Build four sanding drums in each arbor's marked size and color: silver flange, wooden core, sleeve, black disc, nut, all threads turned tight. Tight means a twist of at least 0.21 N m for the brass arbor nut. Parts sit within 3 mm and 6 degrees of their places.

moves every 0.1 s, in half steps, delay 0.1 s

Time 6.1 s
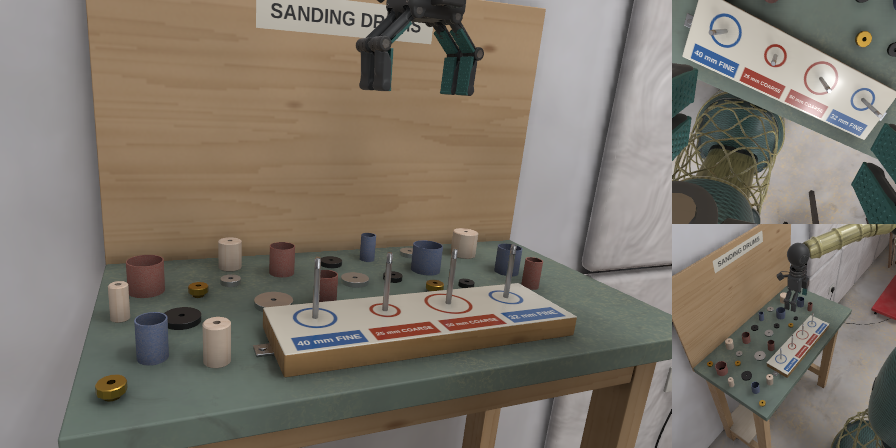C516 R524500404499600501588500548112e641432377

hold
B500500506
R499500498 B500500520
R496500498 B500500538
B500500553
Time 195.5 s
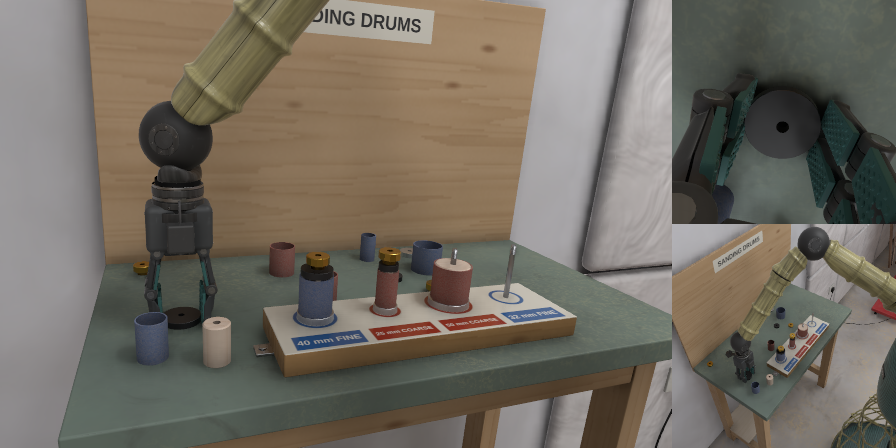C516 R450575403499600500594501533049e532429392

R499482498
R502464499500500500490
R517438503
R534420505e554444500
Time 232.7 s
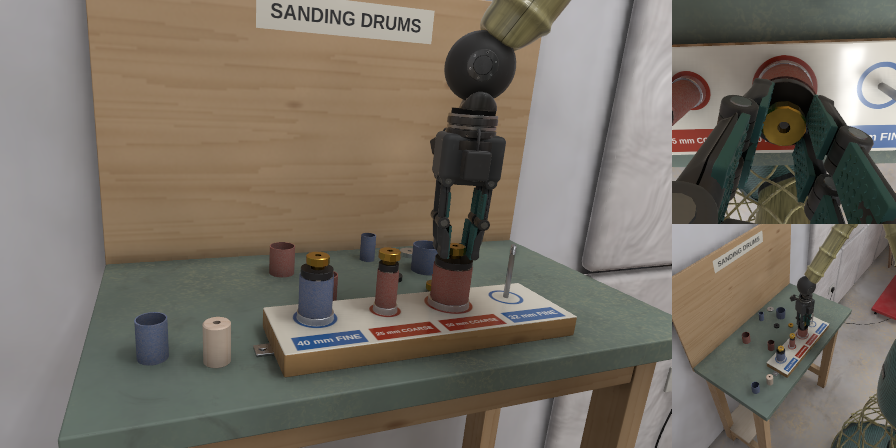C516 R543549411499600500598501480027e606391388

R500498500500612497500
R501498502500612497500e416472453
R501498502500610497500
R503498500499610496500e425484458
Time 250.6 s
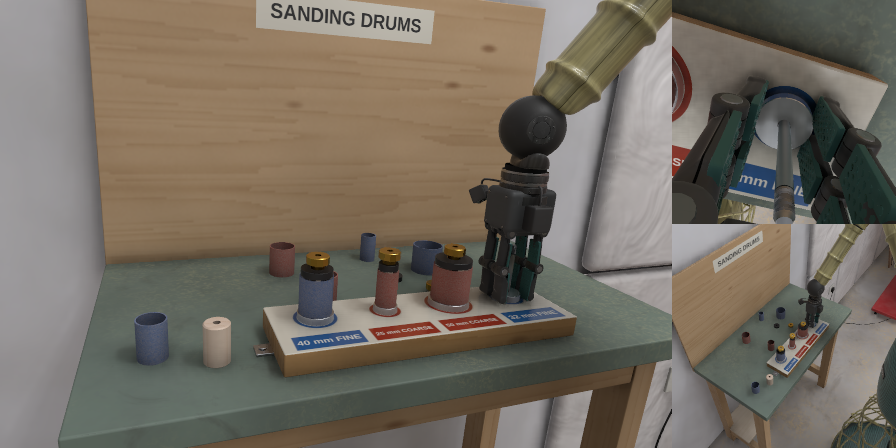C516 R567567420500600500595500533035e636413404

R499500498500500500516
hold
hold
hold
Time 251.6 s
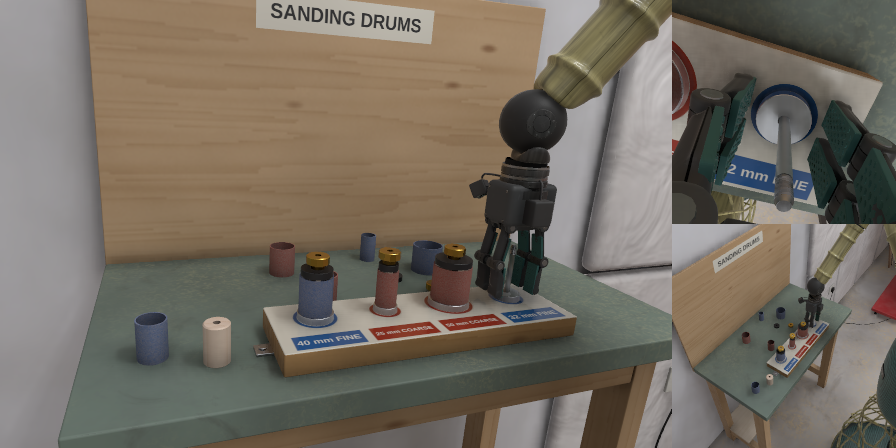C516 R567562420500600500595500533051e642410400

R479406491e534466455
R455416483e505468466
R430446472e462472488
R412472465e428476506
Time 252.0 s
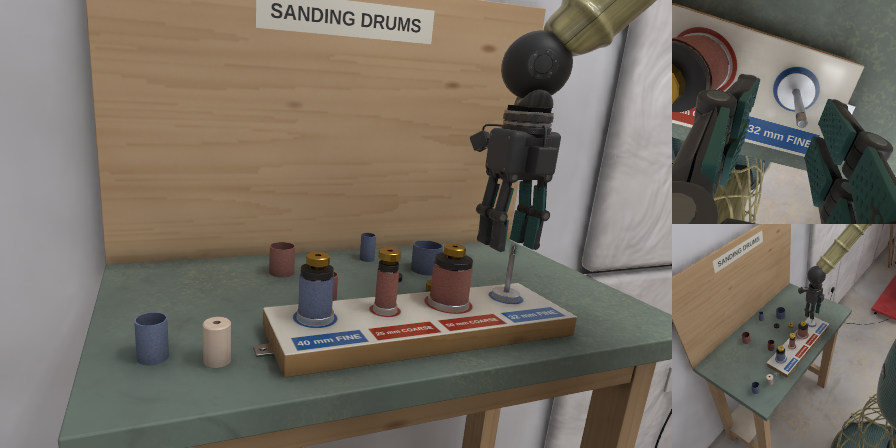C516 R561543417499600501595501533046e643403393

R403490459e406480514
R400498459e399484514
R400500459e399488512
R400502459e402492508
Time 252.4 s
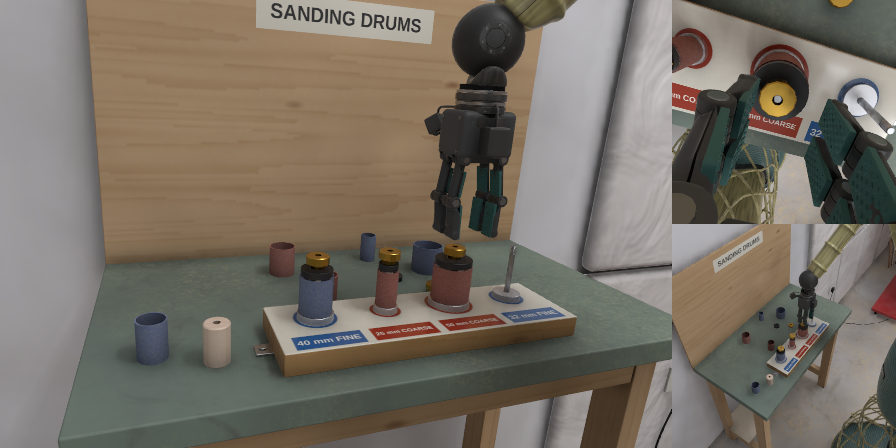C516 R540541408500600500595500533046e621398395

R400502459e402494505
R400500459e404496501
R399500457e404500498
R400502459e406502494
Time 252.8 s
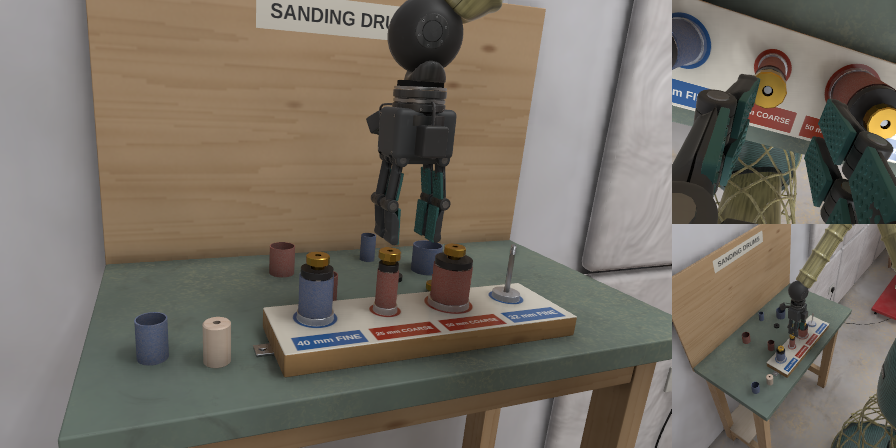C516 R522541401500600500595500533046e604397395

R400502459e408504493
R400500459e409508490
R400500459e413510487
R400502459e415512485
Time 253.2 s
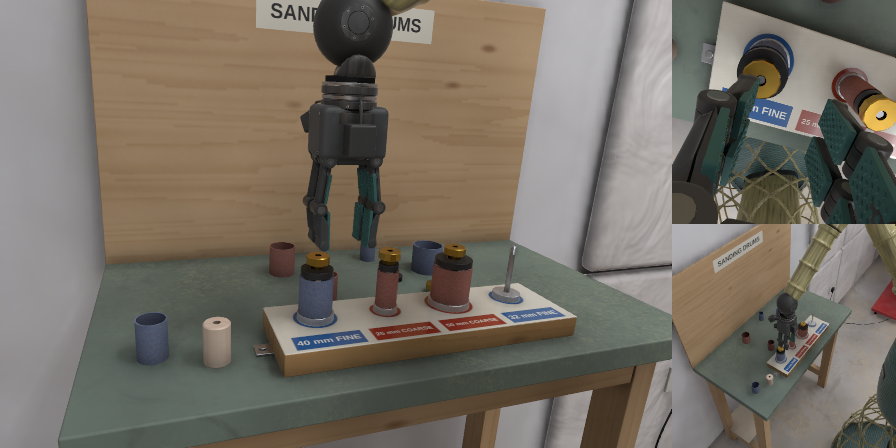C516 R498541391500600500595500533046e579398392

R400504459e415516485
R402508460501500502500e414518484
R411528463e412528485
R425550468e413536489
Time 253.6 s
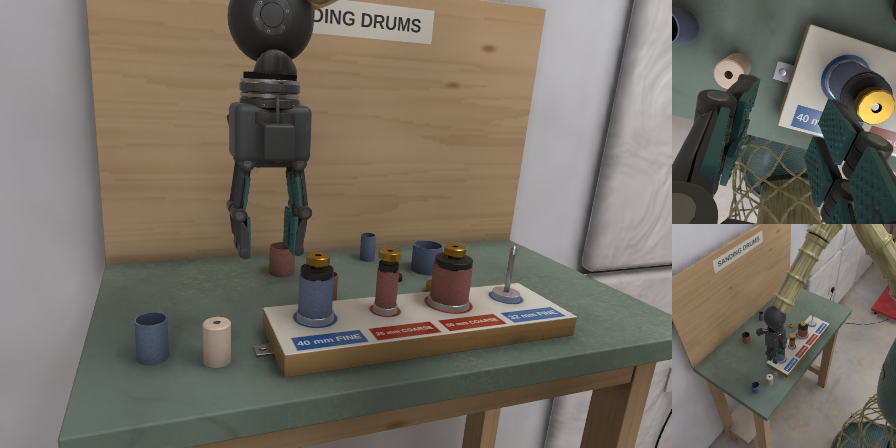C516 R476543382500600501594500533046e559403388

R454564481
R480566493
R496552498
R500534500
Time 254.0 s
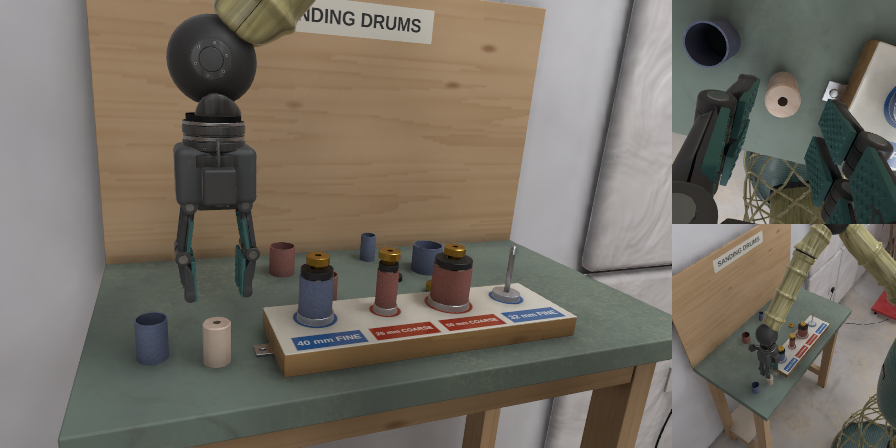C516 R468556378500600501594500533046e547410387

R500514500
hold
R502500499
hold
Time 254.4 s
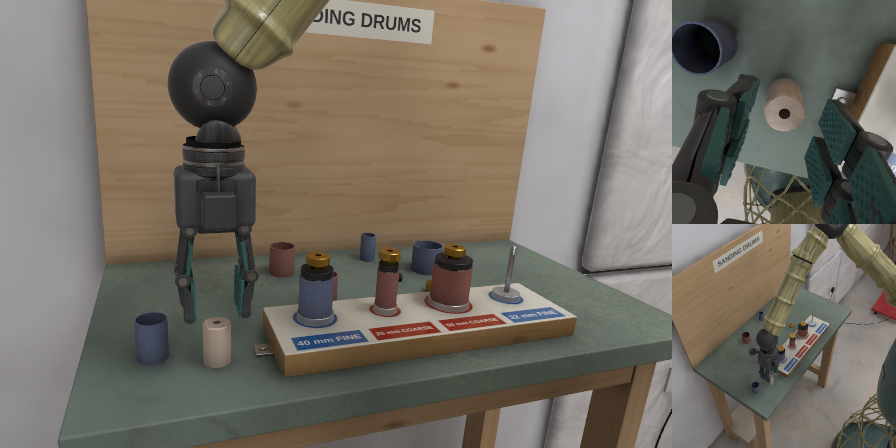C516 R467559378499600501595500533046e545410387

hold
hold
R500512500
R500526500e489518508
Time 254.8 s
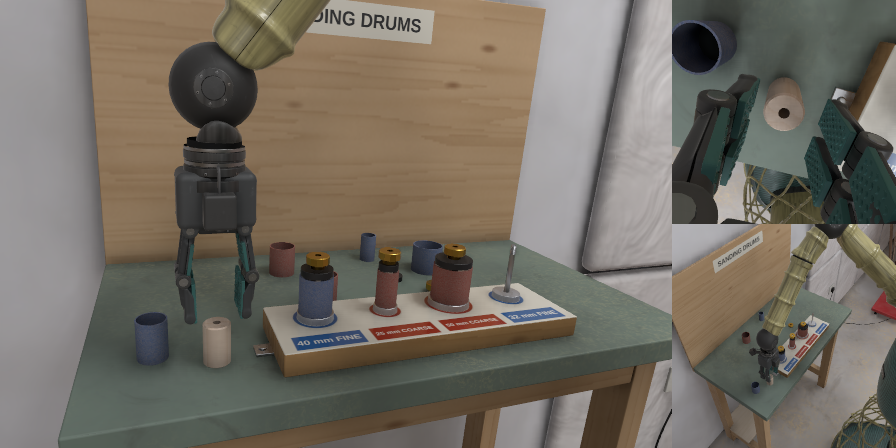C516 R468560378499600501594500533046e545411387

R498538501
R498542501
R500534500
R500520500
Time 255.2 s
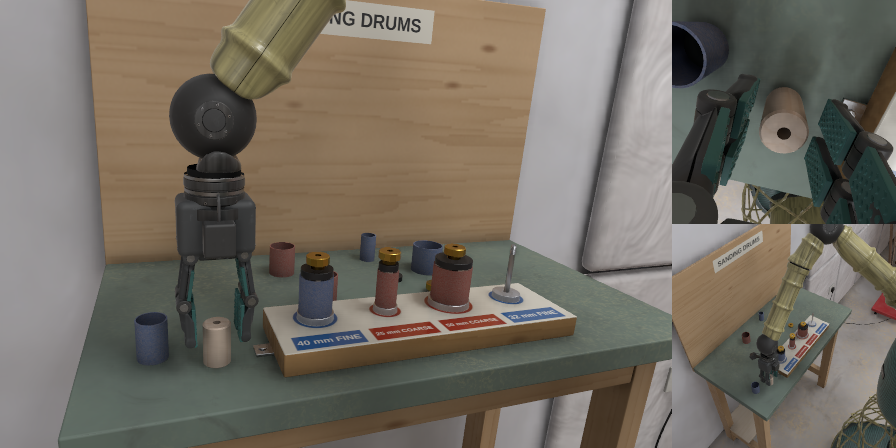C516 R468568379500600501595500533046e540416388

R499508498
hold
hold
hold
R500500500500500500474
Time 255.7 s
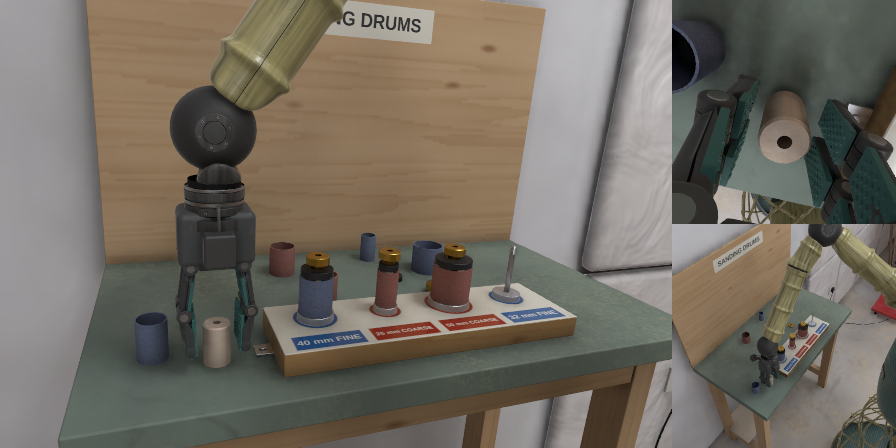C516 R467569378499600501595500533046e539416388

hold
hold
hold
hold
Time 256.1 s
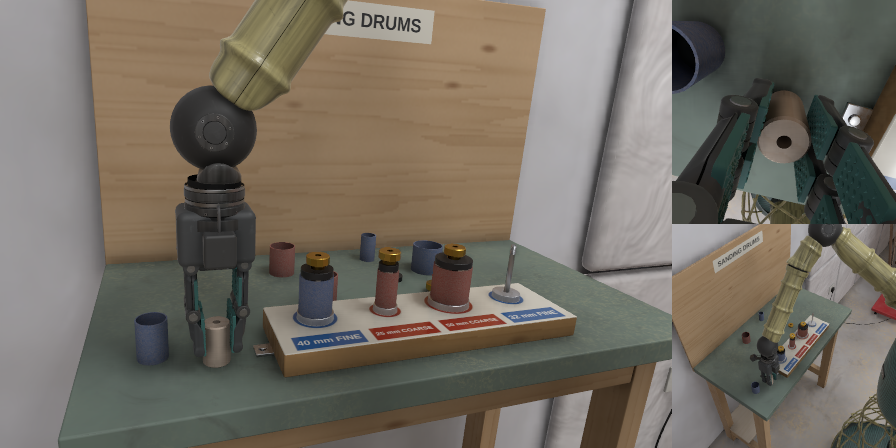C516 R467569378499600501595500533027e539416388

hold
R500490500
R500474500500500500490
R500446500e534474502
R500418500e551462502
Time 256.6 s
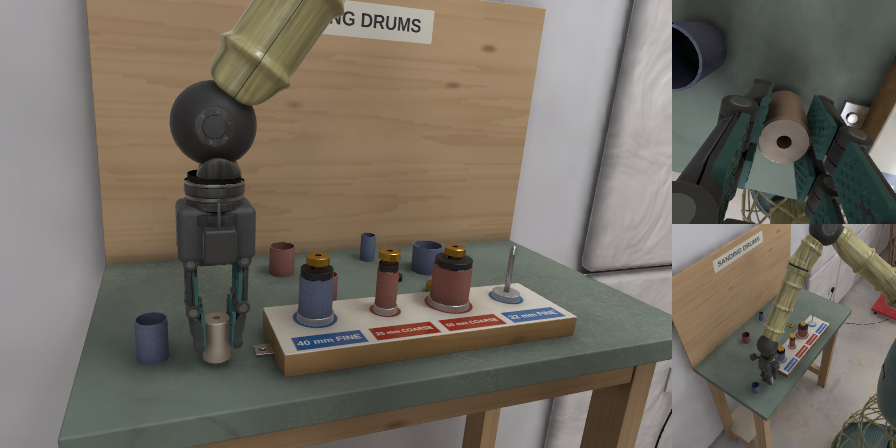C516 R467566379499600501594500533027e543413388

R506400501e563452498
R511394502e569452496
R532406514e578454502
R560432528e590464511
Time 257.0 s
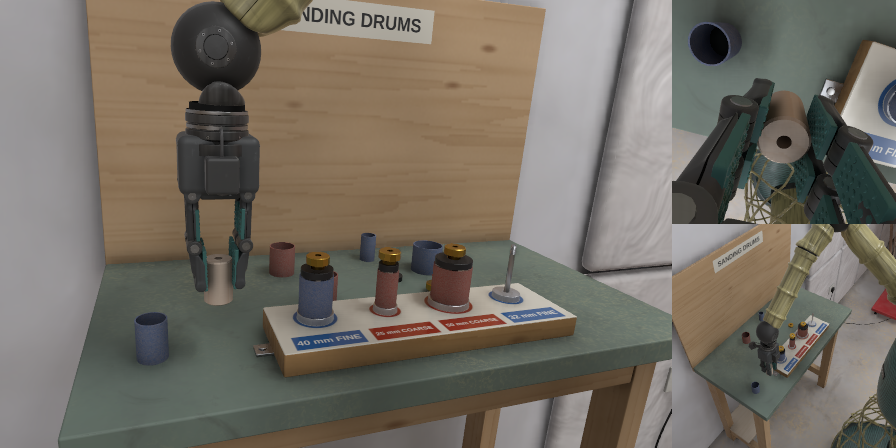C516 R469544379499600501595501533027e558402387

R584462540e596474519
R597484545e595484522
R600498546e590490521
R600502546e589494519
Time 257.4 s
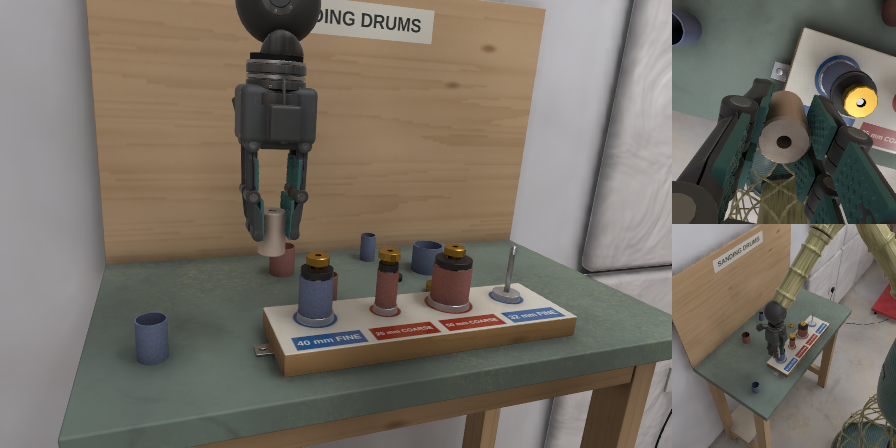C516 R488537388499600500594501533027e579398392

R599502547e592494517
R600502546e592498514
R600502546e594500510
R599500547e596502509
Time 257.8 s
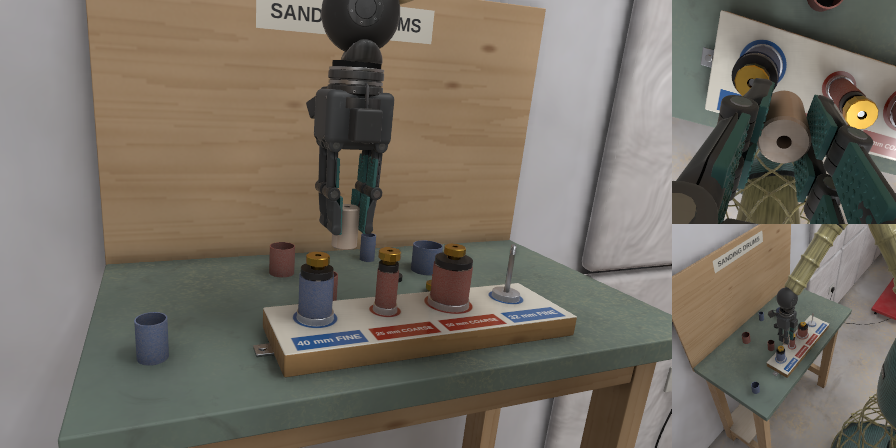C516 R509537398499600500594501533027e600398395

R600500546e599506507
R601502547e600510501
R600502546e599514497
R599500547e601516496
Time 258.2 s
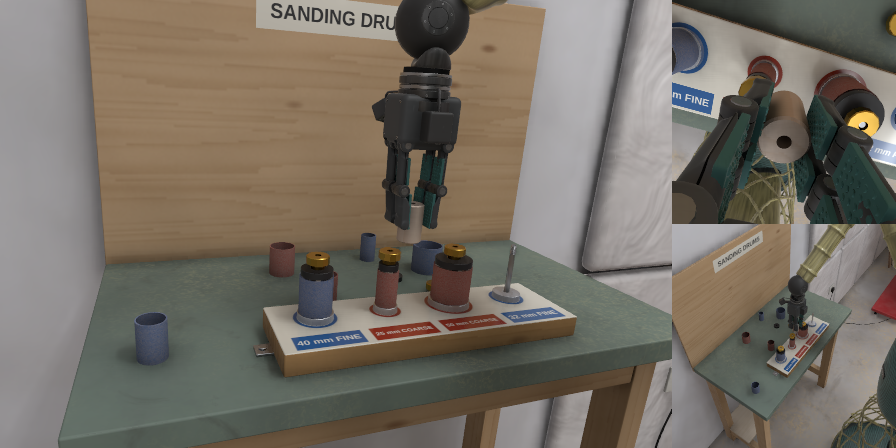C516 R531538408499600500594501533027e623400396

R599500547e600516491
R601502547e599518487
R593502543e590520484
R583500539e579518482
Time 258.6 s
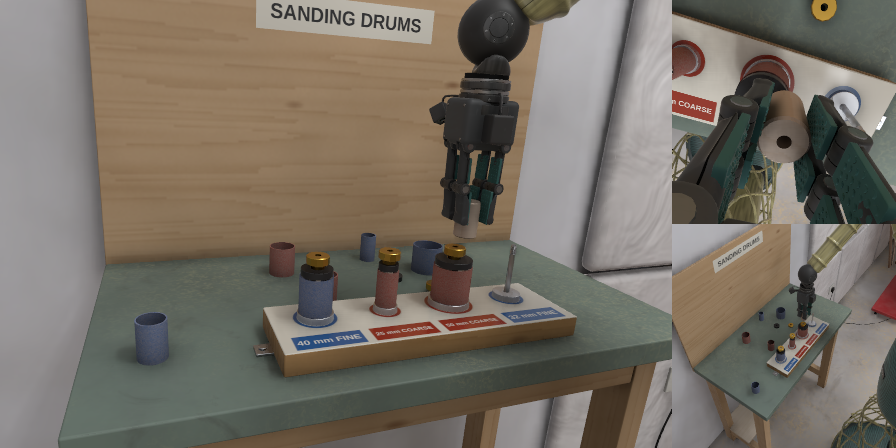C516 R553538418498600500595501533027e646405394

R562500531
R541500522
R523500511
R508498504
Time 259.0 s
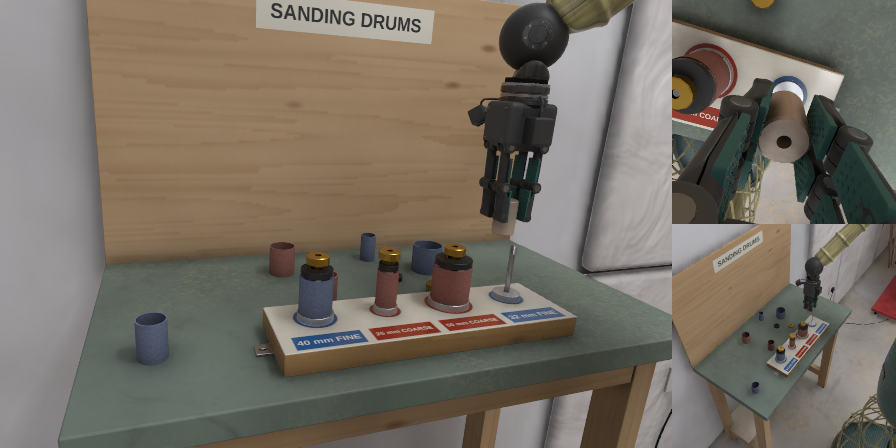C516 R565538424499600500595501533027e655407392

hold
hold
hold
R505504486
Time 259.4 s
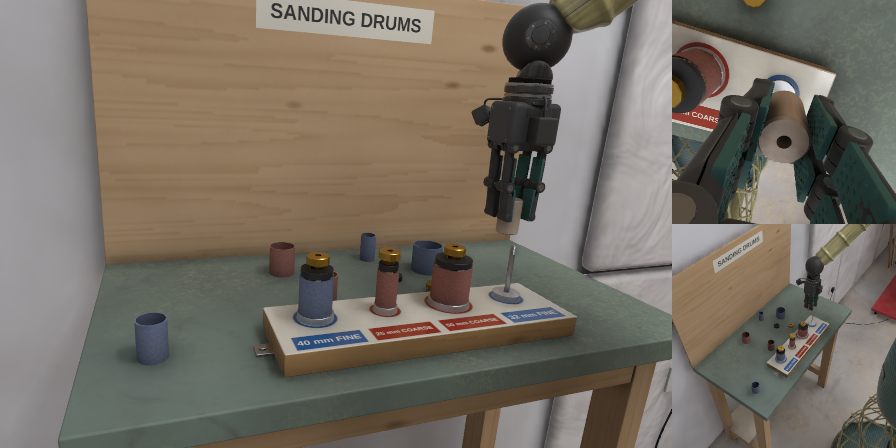C516 R565538424500600501595500533027e655407391

R510508473
R508512474e506502498
R504516485e504508505
R501520494e496508508
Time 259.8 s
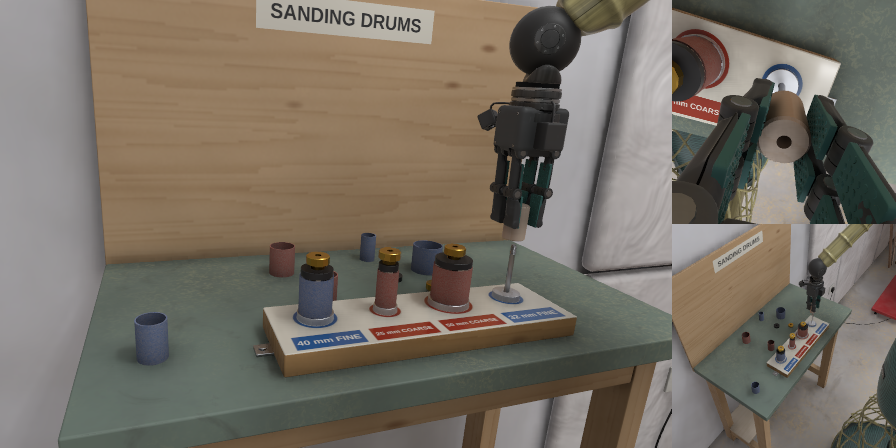C516 R567540420500600501595500533027e655407391

R500522500e489506513
R499540498e479512523
R499558498
R500566500
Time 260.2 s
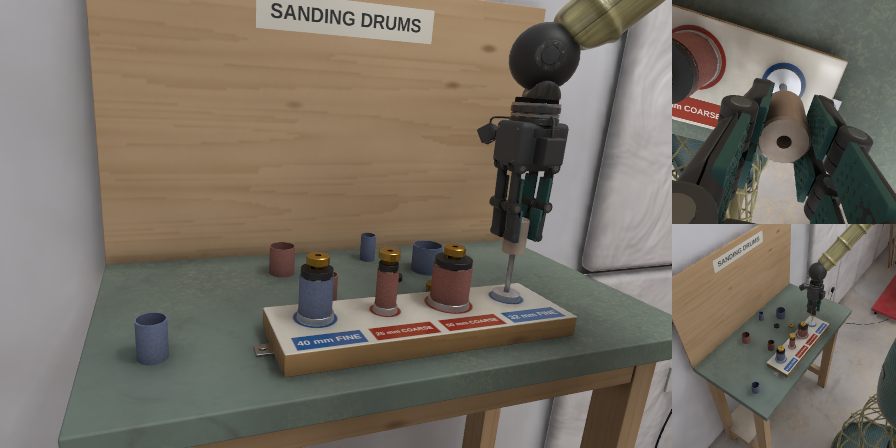C516 R567548420500600501595500533027e650409396

R500560500e470522534
R499544498
R499526498
hold
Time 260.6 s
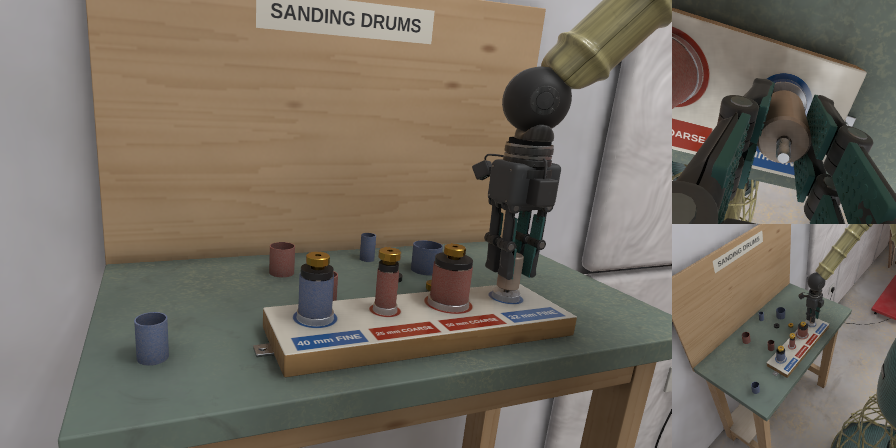C516 R567559420500600501595500533027e645413401

R499500498
hold
hold
R500500500500500500516
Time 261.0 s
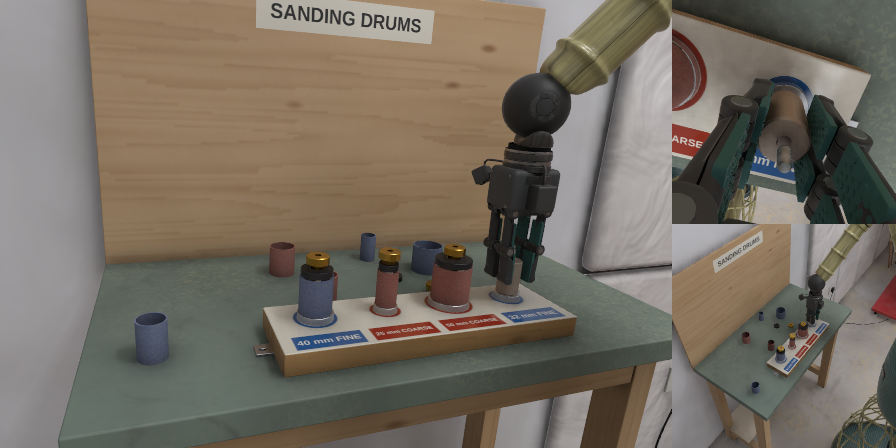C516 R567560420500600501595500533027e645413401

hold
hold
hold
hold
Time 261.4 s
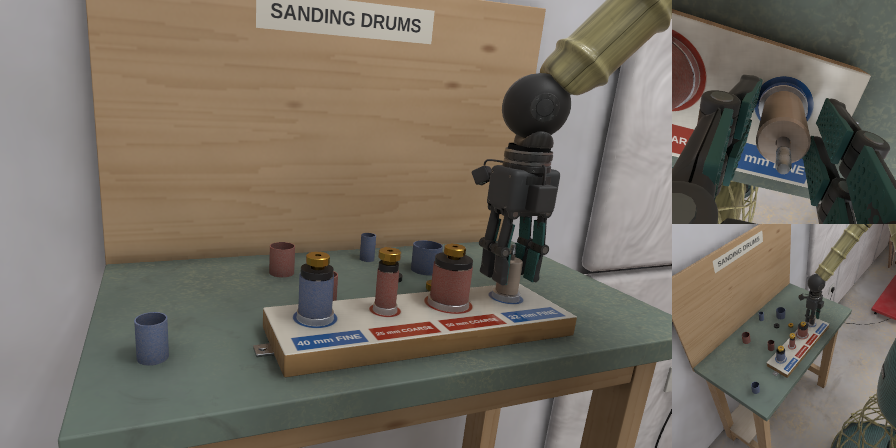C516 R567560420500600501595500533043e645413401

hold
R499484498
R499464498
R492436496e532480469
R479420491500500500507e530476466
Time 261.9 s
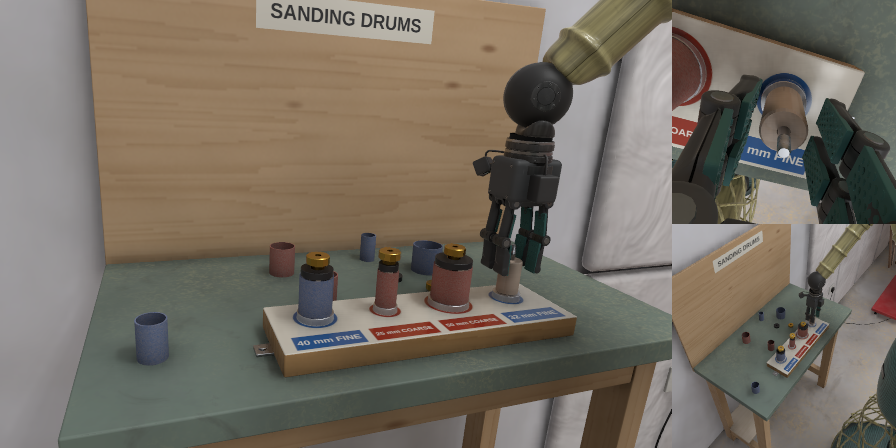C516 R567555420500600501595500533043e646411399

R449438481e484474485
R417468471e433476507
R400490469e407480518
R396496467e398484520
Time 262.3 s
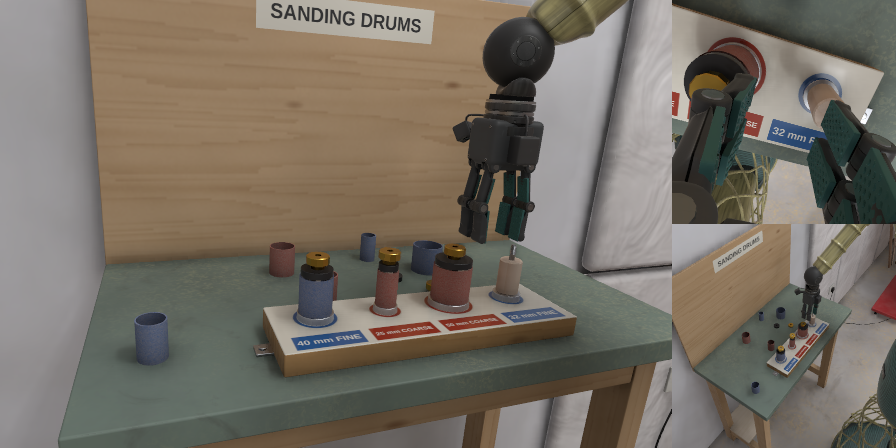C516 R551544415500600501595500533050e638404397

R398496463e397486516
R400498462e399490512
R400500464e402494508
R398500466e402496505
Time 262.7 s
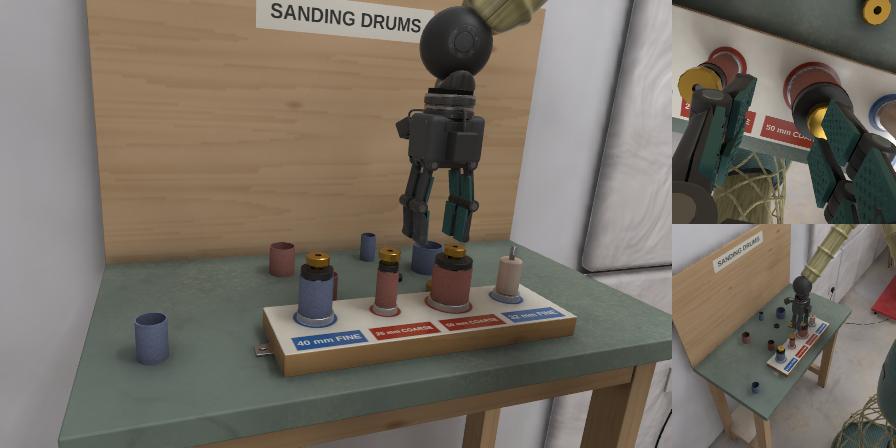C516 R530543407500600501595500532050e615401399

R397498464e402498502
R398498466e404500498
R398498466e406504497
R398498466e411506493
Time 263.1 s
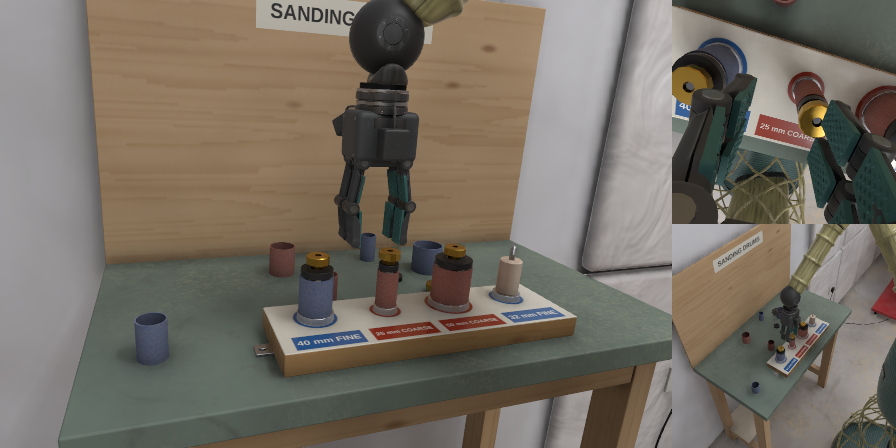C516 R508542399500600501595500532050e593401398

R397498464e411508491
R400500464e413512489
R400498464e413514487
R398498466e415516485
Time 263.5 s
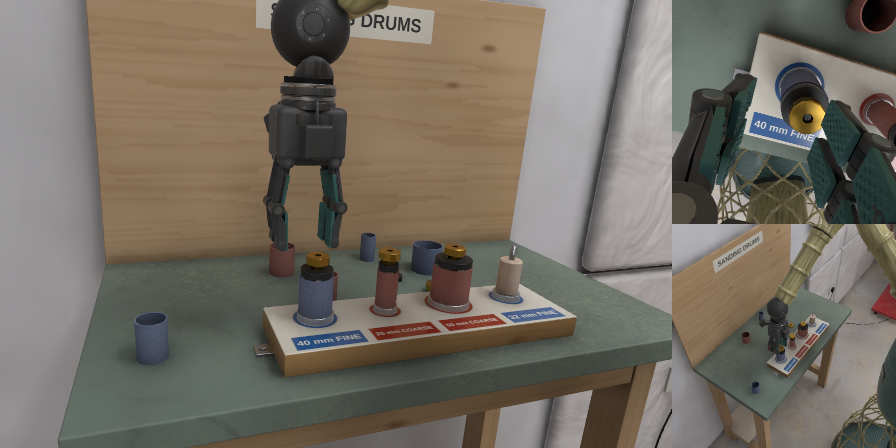C516 R486542392500600501595500533050e574403395

R398500466e415518483
R398500466e419520480
R398498466e420524479
R401502466e422526478
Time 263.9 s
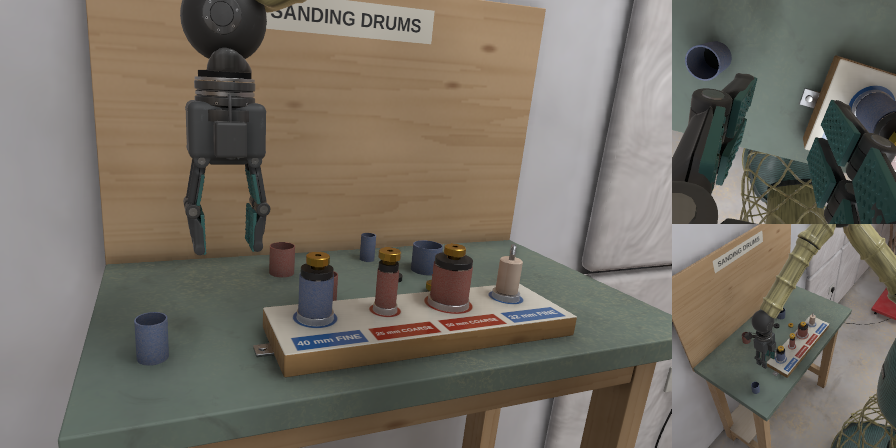C516 R464542384500600500595500533050e556407391

R410524469e421534481
R430548475e425542488
R461566487e440542496
R488570497e460538502
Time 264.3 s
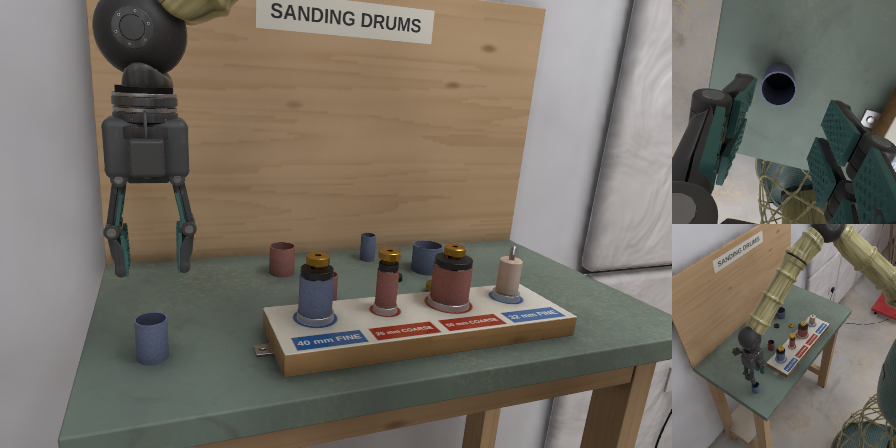C516 R448550379500600500595500533050e540416388

R501556502
R503532500
R502512499
R502504499
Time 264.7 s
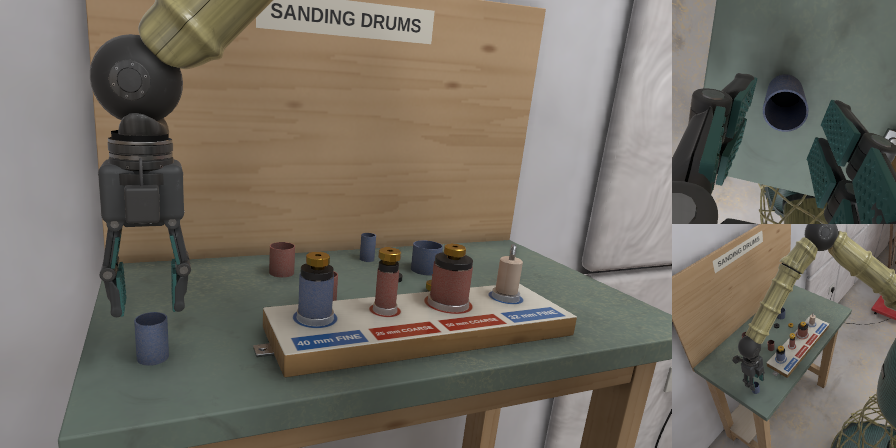C516 R448559379499600500595501533050e536420388

hold
hold
hold
R500512500
R501526502
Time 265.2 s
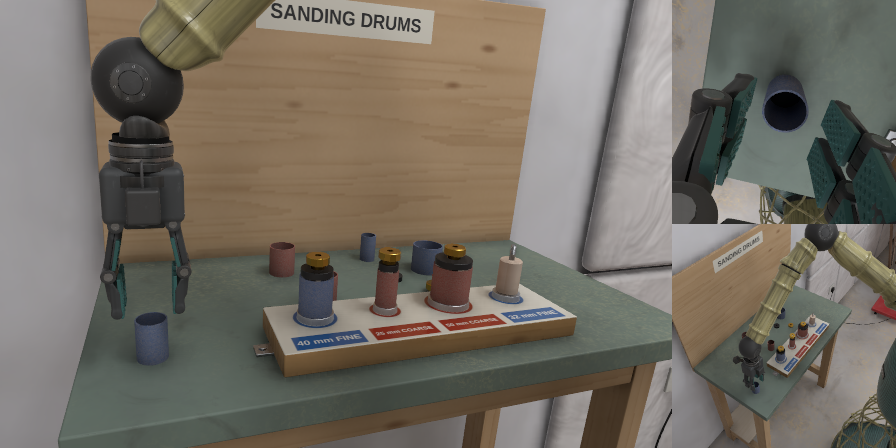C516 R448560379499600500595501533050e536420389

R500540503
R500542503e482526506
R500534500e486522505
R500522500e490514503
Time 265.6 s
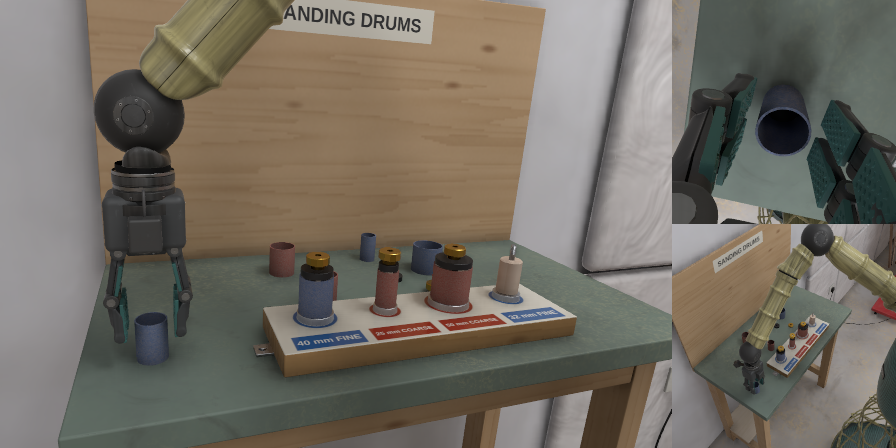C516 R448567379499600500595501533050e533424389

R500510500
hold
hold
hold
R499498498500500500480
